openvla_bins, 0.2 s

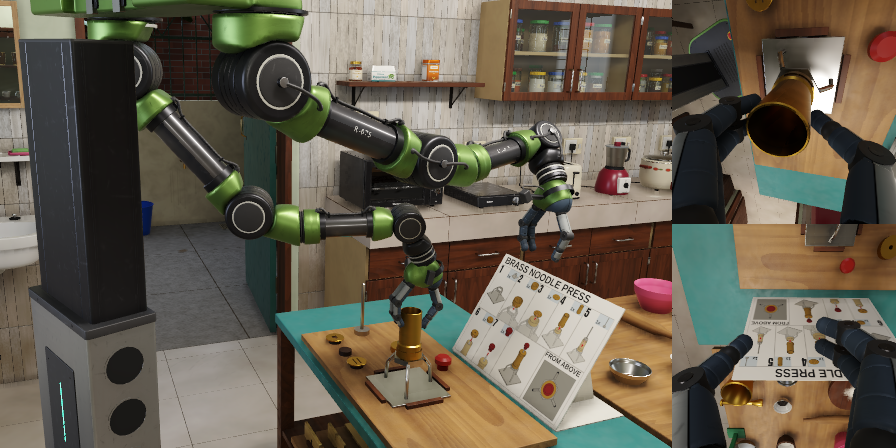R 447 55 1398, -13 97 20, -46 -24 85, 61, tips 0 -40 145, 12 39 146, -12 38 146. L 174 222 1485, -22 96 19, 94 16 30, 45, tips 0 32 145, 12 -30 147, -12 -29 147. Base. Camera 774, 2 -97 -25

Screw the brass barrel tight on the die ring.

128 128 128 128 128 128 125 128 128 128 128 128 128 128 128 128 127 128 128 129 88 118 98 128 132 129 128 124 128 128 124 128 128 128 128
